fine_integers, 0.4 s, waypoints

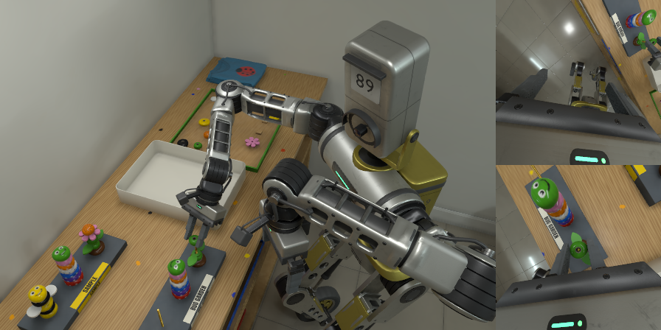R 473 -113 134, 43 27 -86, 54 -84 0, 32. L 358 186 400, 0 0 -100, 0 -100 0, 110. Base. Camera 563 589 1069, -24 -69 -69, -95 33 1
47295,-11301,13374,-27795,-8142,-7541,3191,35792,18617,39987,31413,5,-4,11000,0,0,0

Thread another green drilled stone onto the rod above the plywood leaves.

47269,-11304,10137,-27802,-8141,-7531,2406,35795,18627,39981,31413,5,-5,11000,4,-6,-1
